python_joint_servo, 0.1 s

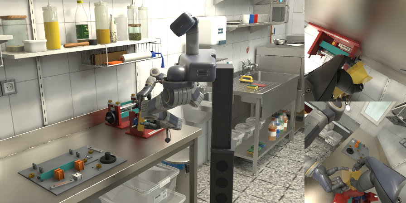R joints 94 52 -64 101 98 -101 -53, 344 -340 211, -3 16 -99, 51 85 13, 26, tips 17 34 122, 24 69 125, 9 82 127, -10 43 56, -22 42 51. L joints -56 61 -107 47 -7 -80 1, 362 -306 115, 98 10 15, -17 86 48, 53, tips 16 -12 124, 23 -80 125, 6 -80 125, -10 -43 56, -22 -41 51. Torso joints 726. Base. Camera -76 1541 768, 19 -95 -26, -98 -19 -3
right.servo_j([1.644, 0.915, -1.115, 1.763, 1.704, -1.766, -0.930])
right.gripper.move(0.026)
right.move_thumb(0.017, 0.034, 0.122)
right.move_index(0.024, 0.069, 0.125)
right.move_middle(0.009, 0.082, 0.127)
right.move_ring(-0.010, 0.043, 0.056)
right.move_little(-0.022, 0.042, 0.051)
left.servo_j([-0.975, 1.068, -1.862, 0.813, -0.121, -1.396, 0.022])
left.gripper.move(0.053)
left.move_thumb(0.016, -0.012, 0.124)
left.move_index(0.023, -0.080, 0.125)
left.move_middle(0.006, -0.080, 0.125)
left.move_ring(-0.010, -0.043, 0.056)
left.move_little(-0.022, -0.041, 0.051)
torso.move(0.726)
base.move(0.000, 0.000, 0.000)

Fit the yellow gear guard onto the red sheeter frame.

right.servo_j([1.644, 0.915, -1.117, 1.759, 1.696, -1.763, -0.930])
right.gripper.move(0.032)
right.move_thumb(0.017, 0.030, 0.122)
right.move_index(0.024, 0.072, 0.125)
right.move_middle(0.008, 0.086, 0.127)
right.move_ring(-0.010, 0.044, 0.055)
left.servo_j([-0.976, 1.068, -1.861, 0.811, -0.120, -1.394, 0.021])
left.gripper.move(0.038)
left.move_thumb(0.016, -0.036, 0.120)
left.move_index(0.023, -0.069, 0.124)
left.move_middle(0.006, -0.070, 0.123)
left.move_ring(-0.011, -0.042, 0.056)
left.move_little(-0.021, -0.041, 0.052)
